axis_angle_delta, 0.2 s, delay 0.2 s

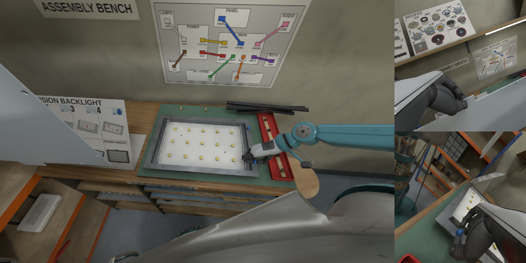R 300 -338 46, 2 6 -100, 42 91 6, 12, tips 17 28 107, 18 66 107, 6 43 74. L 432 337 561, -1 -42 -91, -93 34 -15, 0, tips 14 -42 124, 20 -53 125, 4 -54 124. Base. Head -20 52. Camera 115 -26 613, 58 -21 -79, -34 -94 0

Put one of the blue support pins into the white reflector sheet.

right position: 0.0 0.0 0.0; rotation: -0.78 -0.63 -0.02 0.1; gripper: 0.5; thumb: 0.0 0.5 0.0; index: 0.0 -0.5 0.0; middle: 0.0 0.0 -0.1
left position: 0.0 0.0 0.1; thumb: 0.3 -2.4 -1.1; index: -0.1 1.9 -1.0; middle: 0.1 0.8 -0.5
base: 0.0 0.0 0.0
head: 0.1 0.0
